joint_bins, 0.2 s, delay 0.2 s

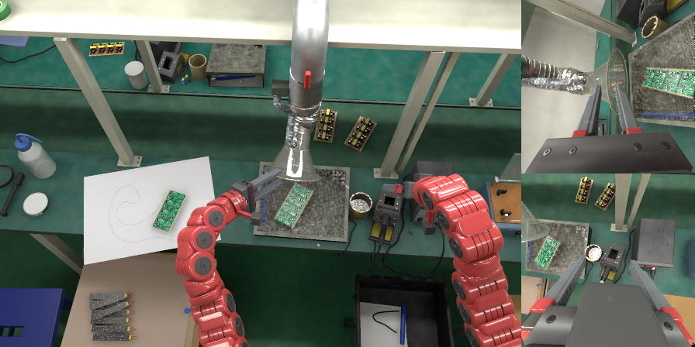R joints 39 33 -31 13 2 -39 26, 731 -73 242, 48 12 -87, 3 -99 -12, 80. L joints 69 22 -28 13 42 -29 60, 757 254 216, 69 -66 -31, -47 -9 -88, 24. Torso joints 483. Camera 161 217 1320, 48 6 -87, 8 -100 -3

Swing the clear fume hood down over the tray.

128 128 128 128 128 128 128 255 130 127 129 130 130 125 130 204 128
